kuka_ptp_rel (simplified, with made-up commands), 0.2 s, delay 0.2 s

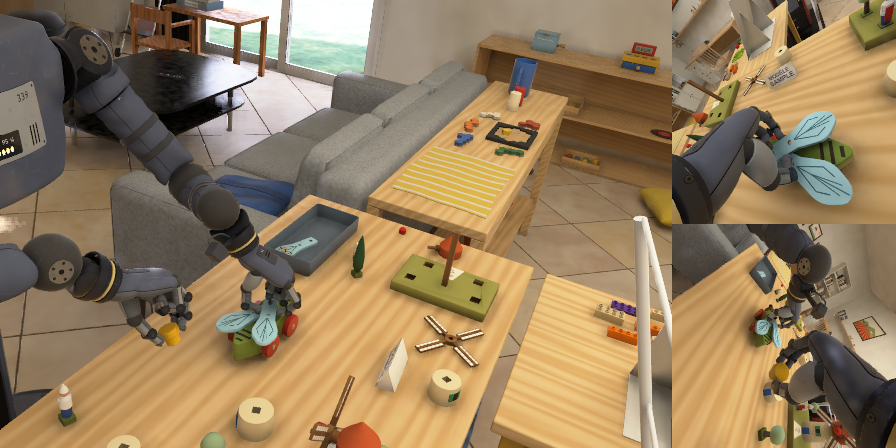R joints 69 62 -83 123 67 -34 -16, 488 -127 150, 39 9 -92, 25 95 20, 23, tips 16 27 124, 24 66 125, 6 65 125, -10 43 56, -22 42 51. L joints 37 17 -47 100 7 -94 62, 564 87 57, 0 -4 -100, -96 -27 1, 15, tips 18 -26 107, 18 -67 108, 6 -45 63, -10 -43 56, -22 -42 51. Torso joints 701. Camera 912 -781 781, -24 84 -49, 94 33 11

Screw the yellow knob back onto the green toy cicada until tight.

R: PTP_REL {A1 1.83, A2 -6.02, A3 -0.71, A4 -4.32, A5 5.21, A6 -3.06, A7 -4.27}
R: GRIP(8.3)
L: PTP_REL {A1 0.30, A2 1.02, A3 2.25, A4 2.44, A5 2.57, A6 -0.49, A7 -1.29}
L: GRIP(37.1)
L: SET_thumb({thumb_x -0.8, thumb_y 3.4, thumb_z 2.8})
L: SET_index({index_x -0.5, index_y -4.2, index_z 3.0})
L: SET_middle({middle_x 0.0, middle_y 0.0, middle_z 2.9})
L: SET_ring({ring_x 0.1, ring_y 0.3, ring_z 3.5})
L: SET_little({little_x 0.3, little_y 1.4, little_z 3.2})
